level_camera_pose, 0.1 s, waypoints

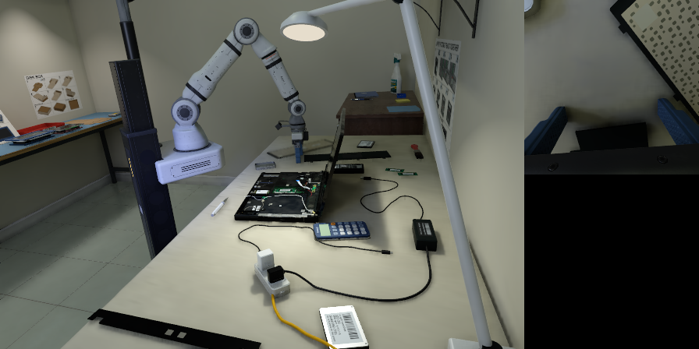R 126 492 1509, 0 100 0, 18 0 98, 103. Base. Camera 505, -3 35 94, 100 9 0
R532623627500600500518500598103 B500500500

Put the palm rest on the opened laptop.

R533618627500600500527500596103
